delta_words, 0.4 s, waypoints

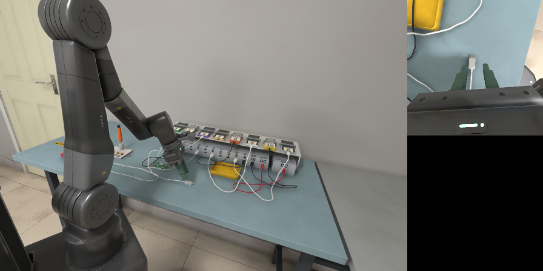R -50 450 650, 39 92 -1, -5 0 -100, 31. Base. Camera 505, 2 40 92, 100 -5 0

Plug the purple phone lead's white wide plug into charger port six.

R right 11 down 40 away 9 cw 8 B500500500
